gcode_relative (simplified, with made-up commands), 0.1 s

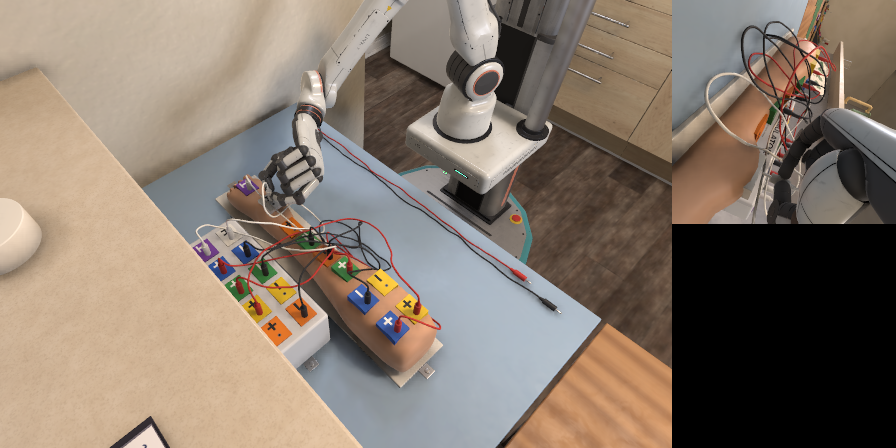R 705 -53 132, 96 -7 -27, 8 100 3, 0, tips 26 54 155, 28 78 157, 9 65 89, -14 62 79, -32 60 72. Base. Camera 1013 553 860, -39 -48 -79, -74 67 -3

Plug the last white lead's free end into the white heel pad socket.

M100 (thumb) 0.1 -4.0 2.1
M100 (index) -0.7 4.0 2.1
